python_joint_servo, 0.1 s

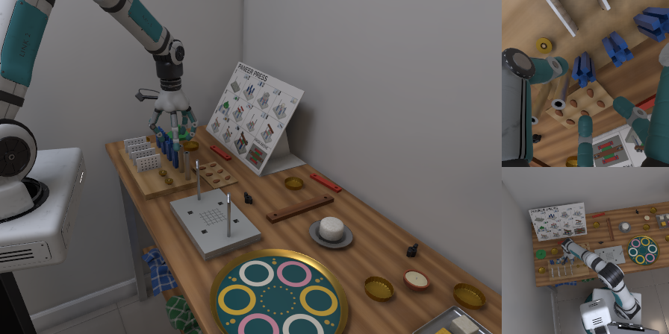R joints -50 26 104 0 50 35, 395 406 949, 0 0 -100, 96 27 0, 66, tips 0 -41 146, 111 -36 131, 24 33 147, -24 33 147, -111 -36 131. Torso joints 665. Base. Camera 340 -638 1416, 24 84 -49, 96 -26 3
arm.servo_j([-0.879, 0.453, 1.818, 0.002, 0.868, 0.602])
arm.gripper.move(0.066)
arm.move_thumb(0.000, -0.041, 0.146)
arm.move_index(0.111, -0.036, 0.131)
arm.move_middle(0.024, 0.033, 0.147)
arm.move_ring(-0.024, 0.033, 0.147)
arm.move_little(-0.111, -0.036, 0.131)
torso.move(0.665)
base.move(0.000, 0.000, 0.000)

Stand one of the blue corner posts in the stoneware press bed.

arm.servo_j([-0.875, 0.484, 1.823, 0.002, 0.833, 0.602])
arm.gripper.move(0.057)
arm.move_thumb(0.000, -0.037, 0.146)
arm.move_index(0.113, -0.037, 0.129)
arm.move_middle(0.022, 0.029, 0.147)
arm.move_ring(-0.021, 0.030, 0.147)
arm.move_little(-0.113, -0.037, 0.129)
